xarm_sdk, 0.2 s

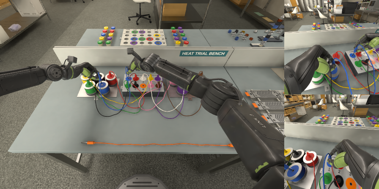R 677 79 115, 8 61 -79, 99 -10 2, 2, tips 14 35 124, 16 59 125, 7 45 62, -10 43 56, -22 42 51. L 613 237 127, 11 -62 -78, -99 -9 -7, 2, tips 14 -34 124, 16 -59 125, 6 -45 63, -10 -42 56, -22 -42 51. Base. Head 0 50. Camera 101 2 590, 64 0 -77, 0 -100 0
right.set_servo_cartesian([677.4, 79.3, 114.7, 178.3, -38.2, 85.2])
right.set_gripper_position(19)
right.move_thumb(13.9, 34.9, 124.1)
right.move_index(15.9, 59.0, 124.9)
right.move_middle(6.7, 45.2, 62.2)
right.move_ring(-10.4, 43.0, 55.6)
right.move_little(-22.0, 41.9, 50.5)
left.set_servo_cartesian([613.5, 237.4, 126.8, -175.0, -38.4, -87.9])
left.set_gripper_position(21)
left.move_thumb(14.4, -34.5, 124.0)
left.move_index(15.8, -58.5, 125.1)
left.move_middle(6.3, -45.1, 63.1)
left.move_ring(-10.0, -42.2, 56.1)
left.move_little(-21.9, -42.0, 50.8)
base.move(0.0, 0.0, 0.0)
head.move(0.0, 50.0)

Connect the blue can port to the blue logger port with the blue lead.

right.set_servo_cartesian([677.9, 79.4, 108.3, 178.7, -38.6, 85.0])
right.set_gripper_position(0)
right.move_thumb(15.9, 43.9, 121.6)
right.move_index(17.0, 51.6, 123.0)
right.move_ring(-10.6, 43.3, 55.3)
right.move_little(-21.6, 41.8, 50.5)
left.set_servo_cartesian([614.1, 237.9, 121.1, -174.3, -38.3, -88.4])
left.set_gripper_position(0)
left.move_thumb(16.0, -44.3, 121.1)
left.move_index(16.7, -49.8, 122.1)
left.move_middle(6.3, -45.2, 63.1)
left.move_ring(-10.1, -42.5, 56.1)
left.move_little(-21.6, -42.0, 50.7)
base.move(0.0, -0.1, 0.0)
